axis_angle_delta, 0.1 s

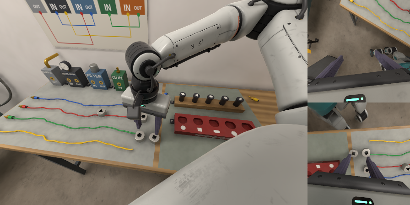R 336 -117 80, 0 0 -100, 73 68 0, 62. L 365 473 282, 0 0 -100, 0 -100 0, 128. Base. Head -28 46. Camera 141 -38 437, 61 -32 -72, -47 -88 0

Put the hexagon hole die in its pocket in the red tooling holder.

right position: 0.6 1.4 -0.3; rotation: 0.00 0.00 -1.00 8.5
left position: 0.0 0.0 0.0
base: 0.0 0.0 0.0
